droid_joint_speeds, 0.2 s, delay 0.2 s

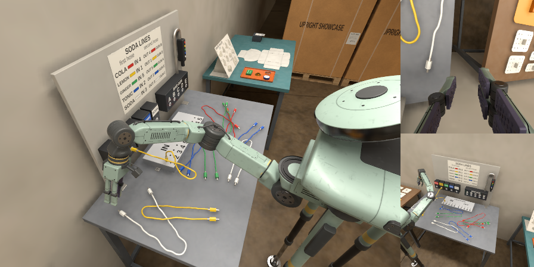R joints 4 105 -70 67 104 -92 51, 740 393 244, 2 40 -92, -31 87 37, 32. Torso joints 618. Base. Camera 247 582 915, 41 -62 -66, -84 -54 -1

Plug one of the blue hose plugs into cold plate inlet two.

[0.58, -0.14, 0.16, 0.49, 0.03, -0.17, -0.77, 0.73, -0.004, 0.000, 0.000, 0.00]
